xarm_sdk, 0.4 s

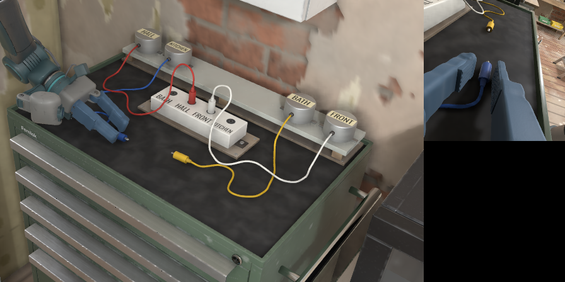R 577 122 19, 12 -91 -39, -99 -13 0, 28. Base. Camera -123 -586 753, 67 44 -60, 60 -80 8
arm.set_servo_cartesian([577.3, 122.3, 18.7, 179.8, -67.2, -82.5])
arm.set_gripper_position(261)
base.move(0.0, 0.0, 0.0)

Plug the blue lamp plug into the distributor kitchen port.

arm.set_servo_cartesian([577.5, 122.4, 16.6, 180.2, -66.7, -82.7])
arm.set_gripper_position(0)
base.move(0.1, -0.1, 0.0)
